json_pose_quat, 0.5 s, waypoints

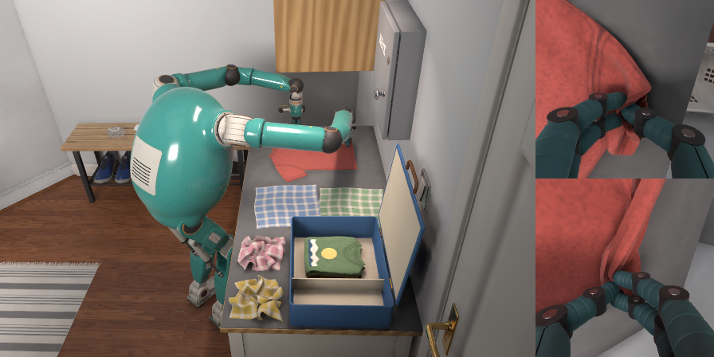R 651 -281 32, 48 27 -83, 55 64 53, 0, tips 0 -14 143, 12 -3 145, -12 -8 142. L 571 -41 17, 0 0 -100, 69 72 0, 0, tips 0 5 143, 12 -6 145, -12 -7 145. Base. Camera -849 -1404 1187, 54 60 -59, 72 -69 -4
{"right": {"position": [0.651, -0.281, 0.032], "rotation": [0.181, 0.357, 0.889, 0.224], "gripper": 0.000, "thumb": [0.000, -0.014, 0.143], "index": [0.012, -0.003, 0.145], "middle": [-0.012, -0.008, 0.142]}, "left": {"position": [0.571, -0.041, 0.017], "rotation": [0.000, -0.375, -0.927, -0.002], "gripper": 0.000, "thumb": [0.000, 0.005, 0.143], "index": [0.012, -0.006, 0.145], "middle": [-0.012, -0.007, 0.145]}, "base": [0.000, 0.000, 0.000]}

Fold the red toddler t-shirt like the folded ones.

{"right": {"thumb": [0.000, -0.005, 0.139], "index": [0.012, -0.012, 0.140], "middle": [-0.012, -0.011, 0.141]}, "left": {"position": [0.561, -0.045, 0.039], "rotation": [-0.006, -0.375, -0.927, -0.020], "thumb": [0.000, -0.021, 0.125], "index": [0.012, 0.015, 0.133], "middle": [-0.012, 0.015, 0.133]}}
